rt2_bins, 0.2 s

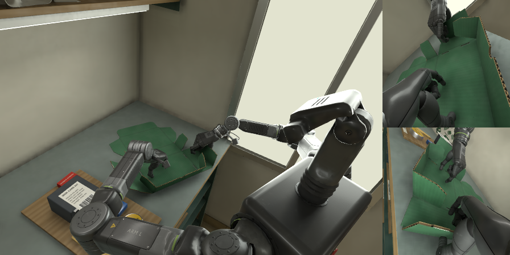R 512 -176 865, 10 14 -99, 33 93 16, 31, tips 15 15 108, 16 77 107, 6 44 74, -10 40 66, -21 40 60. L 521 51 863, 2 -1 -100, -41 91 -2, 42, tips 12 -10 119, 15 -90 122, 6 -44 75, -10 -40 66, -21 -39 60. Base. Camera -60 447 1621, 59 -56 -58, -60 -79 14

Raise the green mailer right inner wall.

0 128 133 140 126 128 128 213 128 128 128 128 128 128 128 128 128 128 128 128 128 128 128 128 128 128 128 128 128 138 128 128 128 128 128 128 128 128 128 128 128 128 128 128 128 128 128 128
